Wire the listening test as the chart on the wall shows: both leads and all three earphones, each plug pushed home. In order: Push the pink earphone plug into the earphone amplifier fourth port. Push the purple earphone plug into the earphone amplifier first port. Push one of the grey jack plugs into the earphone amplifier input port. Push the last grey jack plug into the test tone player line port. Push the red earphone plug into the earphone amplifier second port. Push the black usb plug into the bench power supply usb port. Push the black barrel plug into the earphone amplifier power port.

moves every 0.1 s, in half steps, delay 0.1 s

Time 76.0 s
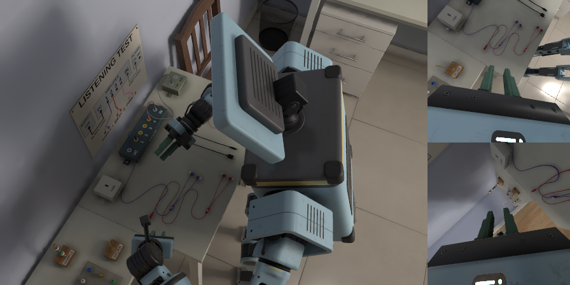C559 R455810411429535439554583484022e540816498 L463805345504581558600500493021e513771258

R488558432507526436500
R496572434501516431500
R498582437493510429500e448500417
R499584446484510430500e466500431
R501574457477514434500e483504440
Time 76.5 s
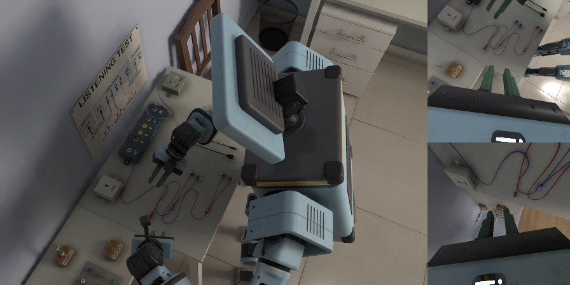C559 R453829393454573450589537472022e525820472 L463805345504581558600500493021e513771258

R505554466478516450500e496506456
R505534478484514467500
R504516491492508484500
R500506500497502495500
R500500500
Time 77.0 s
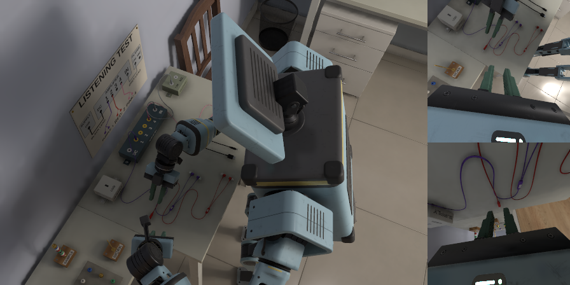C559 R453840387474577442591500459022e525821465 L463805345504581558600500493021e513771258

hold
R499500498
R495506492
R491512482
R487520468500502500500
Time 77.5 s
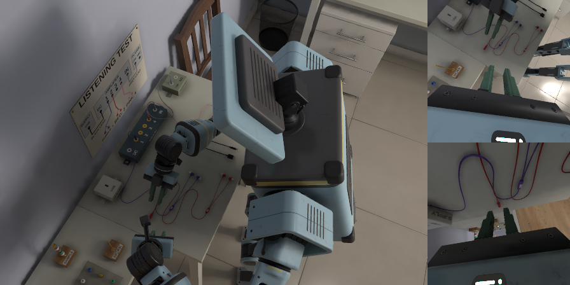C559 R452842384474577442591500459022e524821463 L463805345504581558600500493021e513771258

R482526460501504502500
R483530461
R486530471
R493526485
R498520497
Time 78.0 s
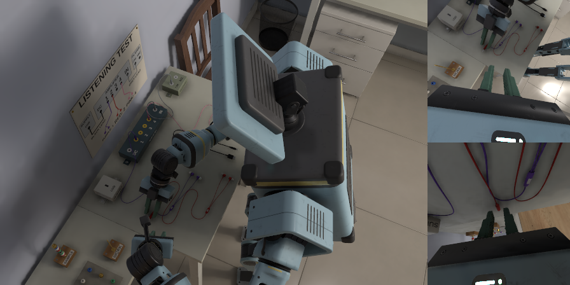C559 R448849377473577443591501458022e523821455 L463805345504581558600500493021e513771258

R500516500
R500510500
R500508500
R500510500
R500514500
R500516500
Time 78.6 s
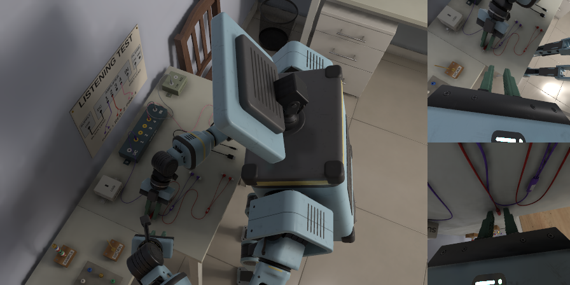C559 R448850377473577442591501458022e524821455 L463805345504581558600500493021e513771258

hold
hold
R500512500
R500506500
hold
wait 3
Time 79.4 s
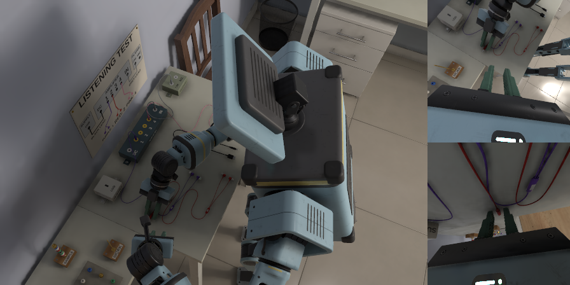C559 R448850377473577442591501458022e524821455 L463805345504581558600500493021e513771258

R501504502
R503504505
hold
R502504503502500499478
hold
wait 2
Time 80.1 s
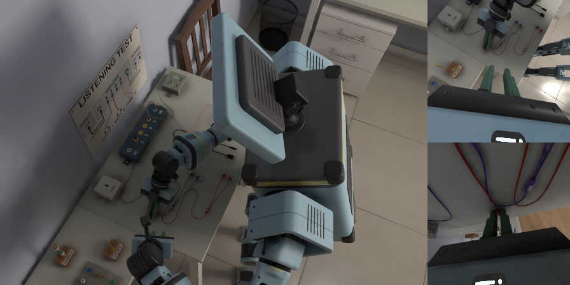C559 R449850377473577442591500458007e524821455 L463805345504581558600500493021e513771258

R498500504
R498486504e493496507
R498464501e486492509
R500434500504496502500
R501412502509490506500
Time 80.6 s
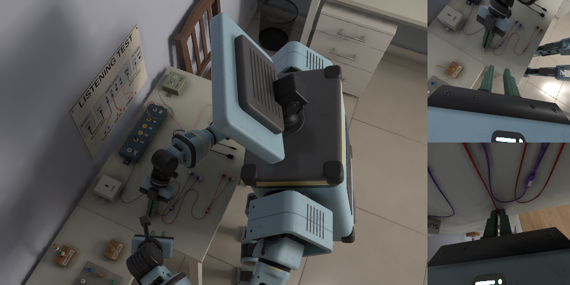C559 R449845377473578443591501458007e521820456 L463805345504581558600500493021e513771258

R499402510517480513500
R502406525526472519500e445452521
R505424549533466522500
R508448568537462524500
R508474580537460524500
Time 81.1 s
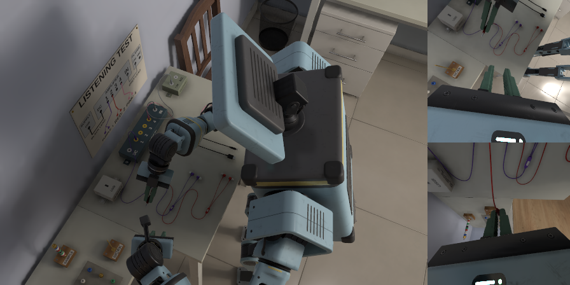C559 R450821385472585455596523483007e509809464 L463805345504581558600500493021e513771258

R510490583539460525500
R509498582539460525500
R507498578539458528500e497468573
R506498577539458528500
R506498577540460526500
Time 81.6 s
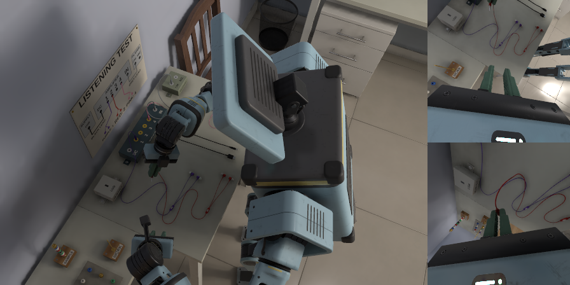C559 R452819407462589475584544532006e508801484 L463805345504581559600500493021e513771258

R507498574539460525500
R507496574538458526500
R507494574539458528500
R507494574539460528500e529462572
R505494575539460528500e535460575
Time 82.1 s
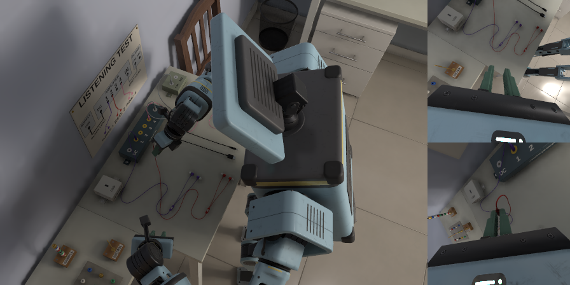C559 R454817428446583490550541576006e514792503 L463805345504581559600500493021e513771258

R503496576538460526500e546464573
R496500580538462526500e557464571
R483504582538462526500
R460518575534464524500
R437532566530466521500
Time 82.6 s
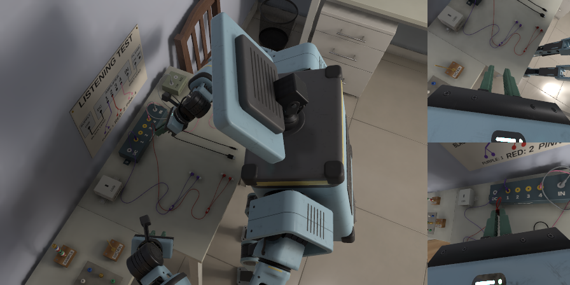C559 R452817449429570495510516598006e529783520 L463805345504581558600500493021e513771258

R426544551525474517500
R427552539517482513500
R447550524509490506500e492510491
R470540512e492508491
R488522503e494508494
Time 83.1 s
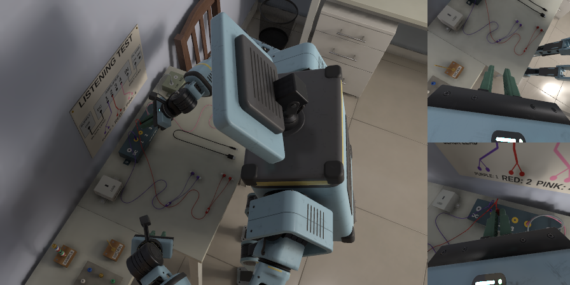C559 R435830461422562493491499600006e529784520 L463805345504581558600500493021e513771258

R496508500e499504498
hold
R500498500
hold
hold
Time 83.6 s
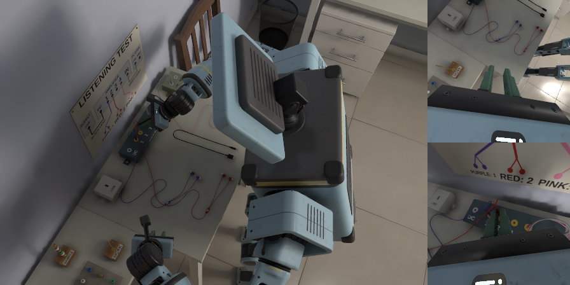C559 R434831461422562493491500600006e529785520 L463805345504581558600500493021e513771258

R500508500
R501516502
R501522502
R502522499
R502520499
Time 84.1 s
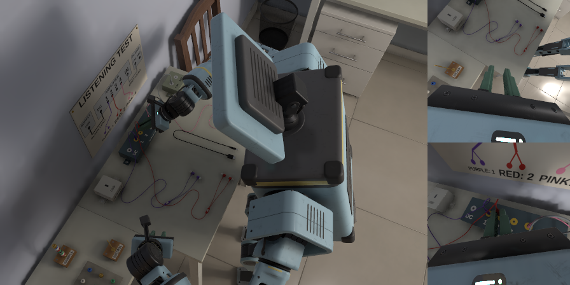C559 R434835461422562493491500600006e530787519 L463805345504581558600500493021e513771258

R500514500
R500508500
hold
hold
hold
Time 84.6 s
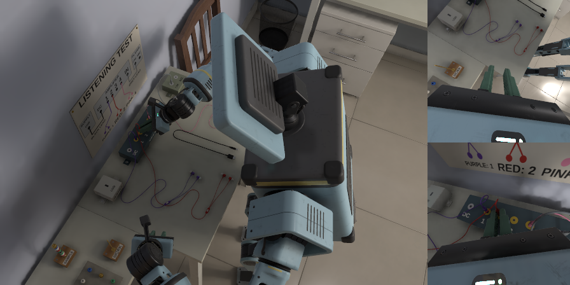C559 R434837461422562493491499600006e530788519 L463805345504581558600500493021e513771258

R502514499
R503524498
R504530500
R504532500
R504530500
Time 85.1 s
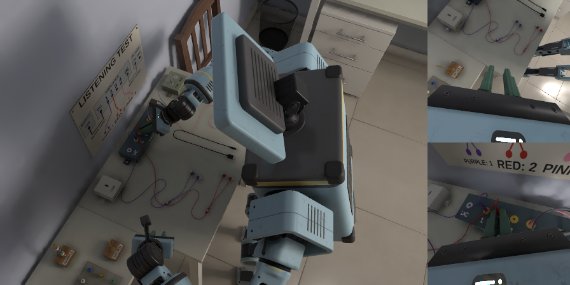C559 R434840461421560493491499600007e531790518 L463805345504581558600500493021e513771258

hold
R504512500
R503504498
R503500498
R503496498
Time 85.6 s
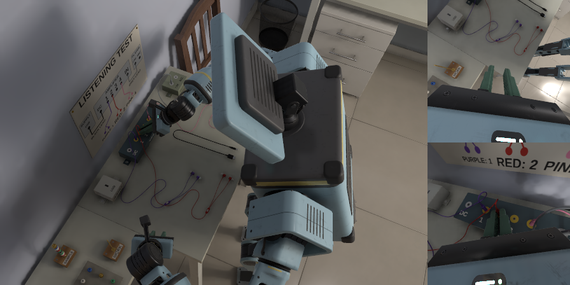C559 R434840461422562493491499600006e530790518 L463805345504581558600500493021e513771258

R503494498
Re498490504
hold
hold
R502498499500500500500
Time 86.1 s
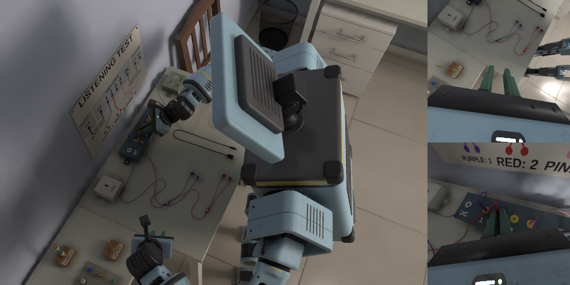C559 R434840461422562493491499600006e530789518 L463805345504581558600500493021e513771258

hold
hold
hold
R500500500
hold
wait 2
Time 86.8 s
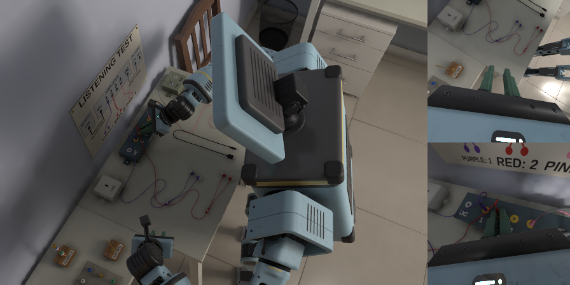C559 R434840461422562494491499600006e530789518 L463805345504581558600500493021e513771258

R500500500500500500515
hold
hold
hold
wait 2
R517486501
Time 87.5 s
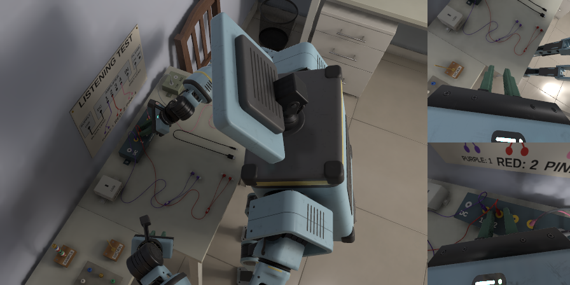C559 R434840461422562493491499600021e530789518 L463805345504581558600500493021e513771258

R537470503
R559454503
R575448502499500498500
R585452496497504483500
R592462489494508464509e507458522
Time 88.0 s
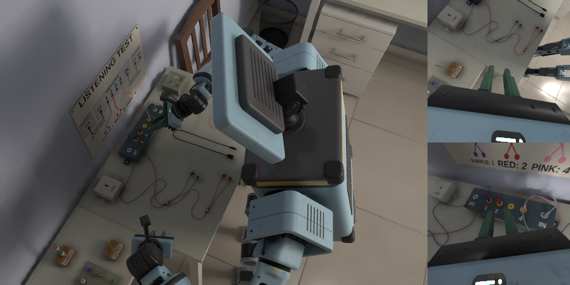C559 R451829461425566494492501600021e538783526 L463805345504581558600500493021e513771258

R587474485492510450500e486458511
R579486483491512442500
R573492480491512437500
R570492479491512437500
R568494481491512437500
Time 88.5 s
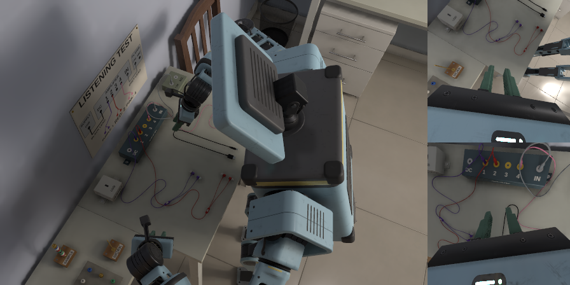C559 R473824457467594493506510599030e532775526 L463805345504581558600500493021e513771258

R565496480490512435500
R564500481490514435500e469498482
R564502481490514435500e474504481
R565508480491512437500e479514482
R564516478489512438500
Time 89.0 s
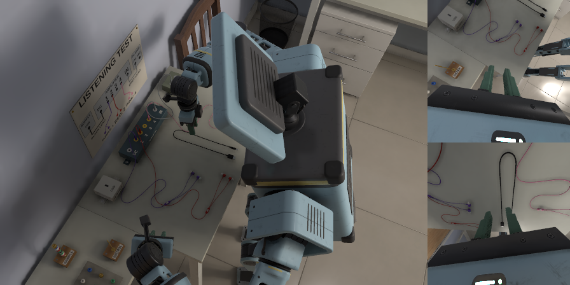C559 R491825451524596484524510596030e525776521 L463805345504581558600500493021e513771258

R563524479489514438500
R561530480490512440500
R561542480492510446500
R557548481493510452500
R545544486495506470500
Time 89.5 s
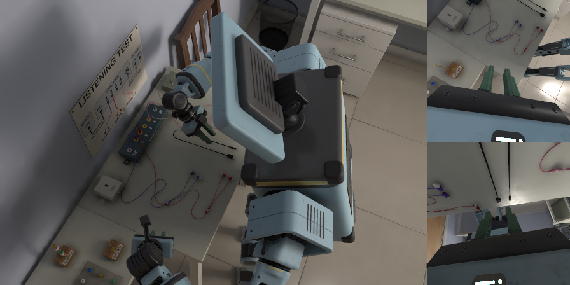C559 R507835446566569471538502592030e525787516 L463805345504581558600500493021e513771258

R533534489499502487500
R517518494500502496500
hold
hold
hold
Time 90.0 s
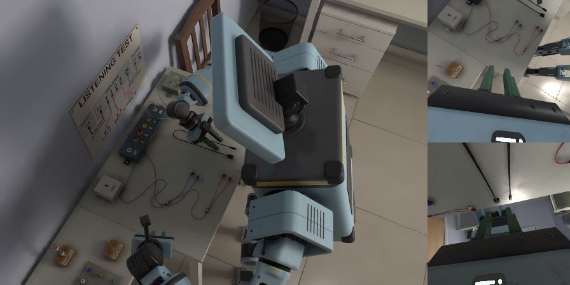C559 R511839444570564469540500592030e526790515 L463805345504581558600500493021e513771258

R508506495500498500500
R519510488
R533516481500496500500
R541522479500494500500
R538526478500494500500
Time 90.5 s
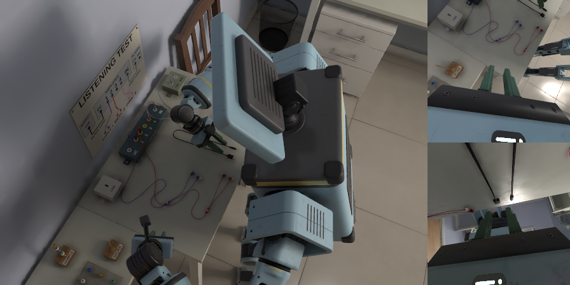C559 R518843441571564472537500593030e528793514 L463805345504581558600500493021e513771258

R528526485
R516522492
R507518496
R501514497
R500512500
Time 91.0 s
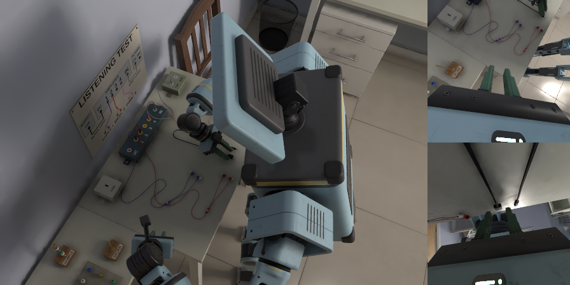C559 R522848438571564473536500593030e529796513 L463805345504581558600500493021e513771258

R500510500e496498500
R500508500
R498506501
R498504501
R500504500
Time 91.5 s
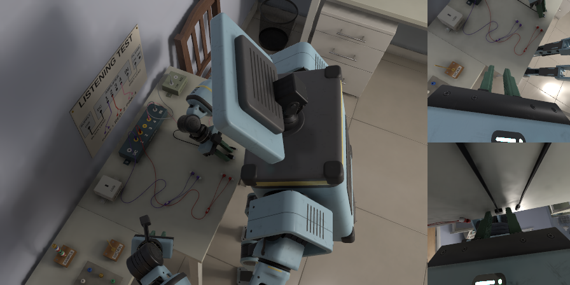C559 R522850438571564473536500593030e528796512 L463805345504581558600500493021e513771258

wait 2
R502502499
R504502500
R506502498
R503502498500500500469
R503502498
hold
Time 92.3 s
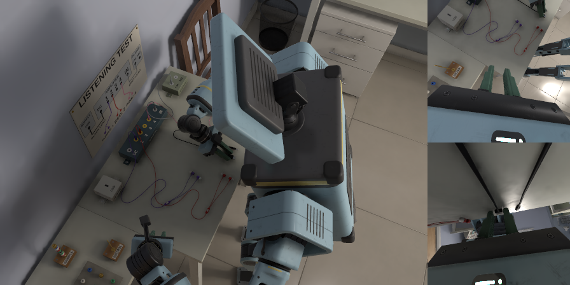C559 R522850438571564473536500593015e529796513 L463805345504581558600500493021e513771258

hold
R502500499
R502486499
R500464500
R498434501499498503500
R496410500497494507500
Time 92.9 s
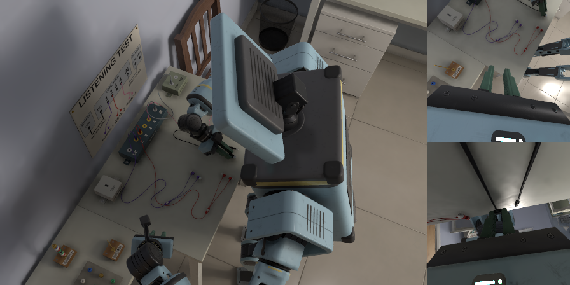C559 R522845438571565473536500593015e528793514 L463805345504581558600500493021e513771258

R486398497494488513500
R472400489490484521500
R443422474488478529500
R417452463485474533500
R403480455483472537500e437482452
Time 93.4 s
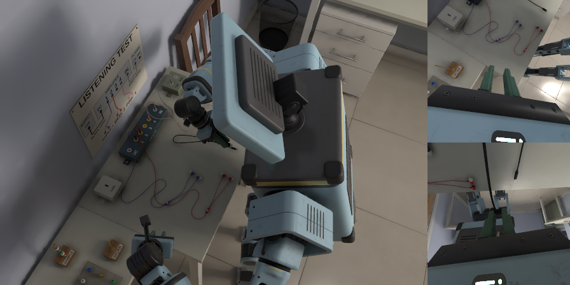C559 R513821434561576477520514597015e518785512 L463805345504581558600500493021e513771258

R398498455482470542500
R401502456481468545500
R404502457481468545500
R404504457482468547500
R404504457481468548500
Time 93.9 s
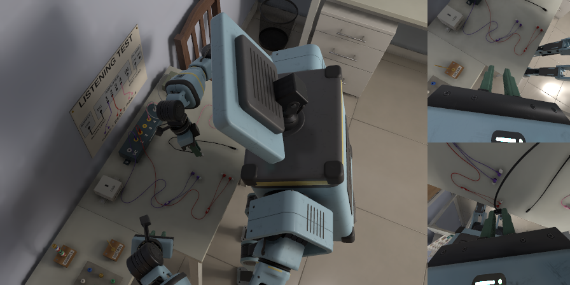C559 R487819422534591477482531593015e505782500 L463805345504581558600500493021e513771258

R406502456479468546500
R406500456479468546500
R405498454481468548500
R403498452481468548500e486498478
R403498452479468546500e487500475
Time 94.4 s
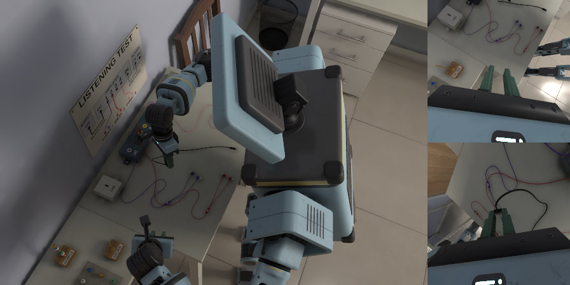C559 R461819410502594466441529576015e500781492 L463805345504581558600500493021e513771258

R401498452481468545500e488506470
R396500455482470542500e488508465
R393502461482472540500e487508461
R388510481483476537500e489510460
R387520501487480532500e489510460
